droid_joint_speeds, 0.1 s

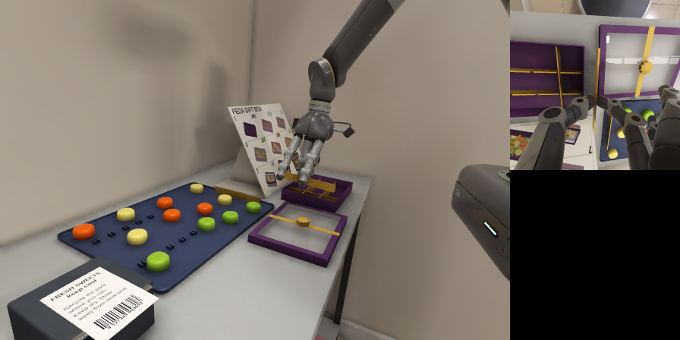R joints 57 31 17 111 -13 48 -135, 445 -306 921, 6 14 -99, 16 98 15, 0, tips 0 -11 176, 30 111 167, 0 11 178, -30 111 168. Torso joints 774. Base. Camera 328 464 1156, 32 -90 -29, -94 -35 6

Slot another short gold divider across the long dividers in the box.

[0.30, 0.05, -0.09, -0.11, -0.09, 0.00, -0.34, 1.00, 0.000, 0.000, 0.000, 0.000, 0.000, 0.000, 0.000, 0.000, 0.000, 0.000, 0.000, 0.000, 0.000, 0.000, 0.000, 0.00]
